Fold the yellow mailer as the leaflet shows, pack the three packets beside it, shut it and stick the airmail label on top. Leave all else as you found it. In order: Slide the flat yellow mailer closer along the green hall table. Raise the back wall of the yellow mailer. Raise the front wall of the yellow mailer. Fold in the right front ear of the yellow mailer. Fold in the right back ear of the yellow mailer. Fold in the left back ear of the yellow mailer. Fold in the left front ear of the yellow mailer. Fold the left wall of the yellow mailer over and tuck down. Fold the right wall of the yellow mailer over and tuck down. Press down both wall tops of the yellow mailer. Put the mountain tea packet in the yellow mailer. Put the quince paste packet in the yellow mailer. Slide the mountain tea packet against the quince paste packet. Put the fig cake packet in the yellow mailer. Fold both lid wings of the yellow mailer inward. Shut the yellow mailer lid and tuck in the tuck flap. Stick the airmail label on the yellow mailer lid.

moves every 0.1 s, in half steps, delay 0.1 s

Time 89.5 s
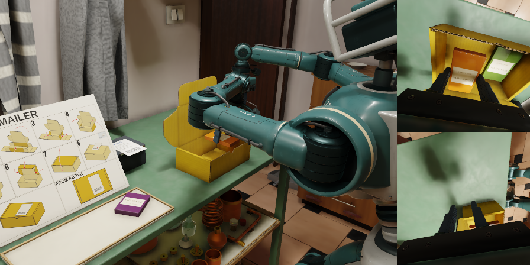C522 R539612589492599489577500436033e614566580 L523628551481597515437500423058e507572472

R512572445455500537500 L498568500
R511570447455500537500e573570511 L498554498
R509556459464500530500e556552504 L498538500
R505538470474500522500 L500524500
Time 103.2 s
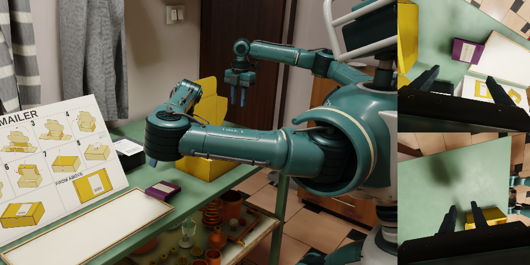C522 R540607597500600500578500437033e612563578 L477622494468595500453485413105e488569420

L498518498
hold
hold
L506526491
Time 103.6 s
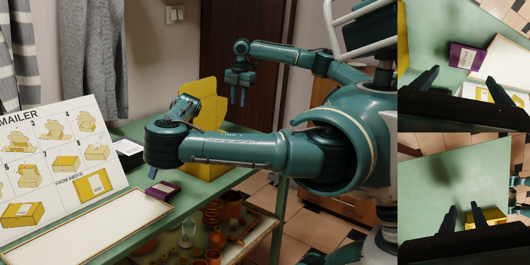C522 R540607597500600500578500437033e612563578 L477629493468595500453484413105e487572419

L509552481502500498500
L505556483
L497544491
L496530497500502500500
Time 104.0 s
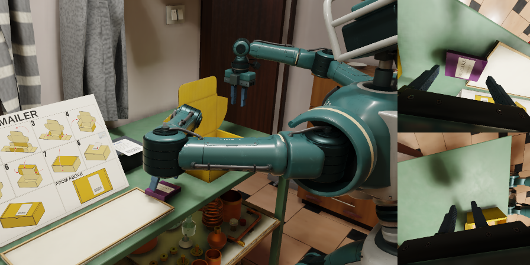C522 R540607597500600500578500437033e612563578 L478638490468595501453485413105e487576416

L498522498
L498512498
Le500492502
hold
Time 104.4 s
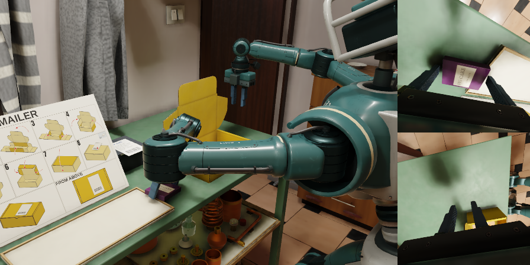C522 R540607597500600500578500437033e612563578 L477643490468595501452485413105e487578416

L500500500500500500495
L500500500
hold
L500498500500500500495
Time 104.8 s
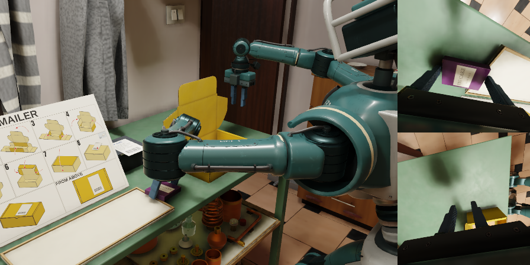C522 R540608597500600500578500437033e612563578 L477643490468595501452485413100e487577416

hold
L500500500500500500495
hold
L500500500500500500495
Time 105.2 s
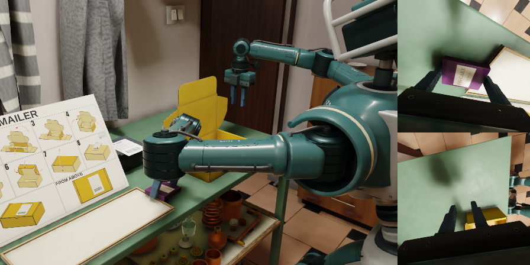C522 R540607597500600500578500437033e612563578 L477643490468595501452485413090e487577416

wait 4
L502476502
L505450505
L514428515502504498500
L524420525503508494500
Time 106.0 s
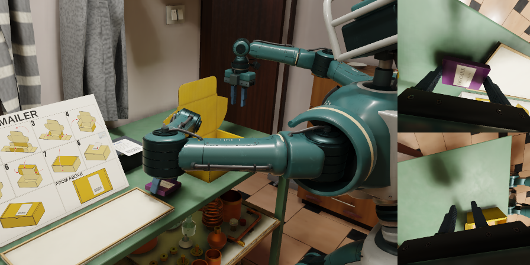C522 R540607597500600500578500437033e612563578 L478638490468595502452485413090e487575416

L543418546506514491500
L559426567510518488500
L567456583508514489500e504478568
L569486591505510493500e509484587
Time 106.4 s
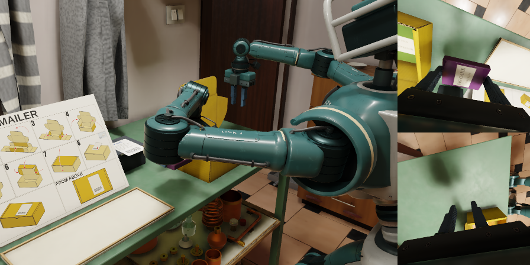C522 R540607597500600500578500437033e612563578 L489619503476597510442495419090e488568426

L571502604505508495500
L572508610505506495500
L561508594505504497500
L541506566
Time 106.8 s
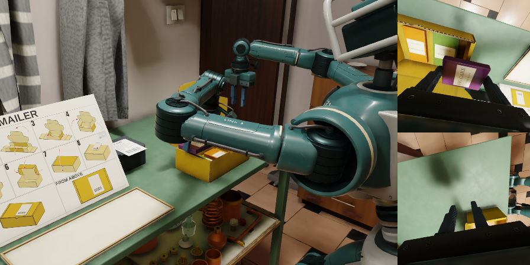C522 R540607597500600500578500437033e612563578 L502619523481597514438499422090e491568444

L521504532502502500500
L506500509
hold
hold
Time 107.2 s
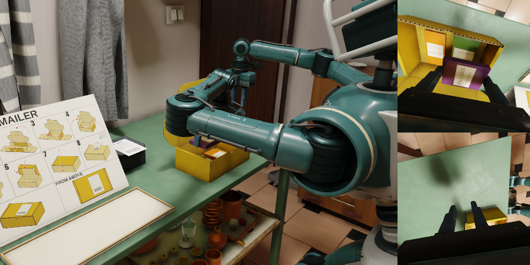C522 R540607597500600500578500437033e612563578 L508620532481597515437500423090e495569453

L506524513
L510548526e510520524
L507562519e507524517
L503564507e501528504
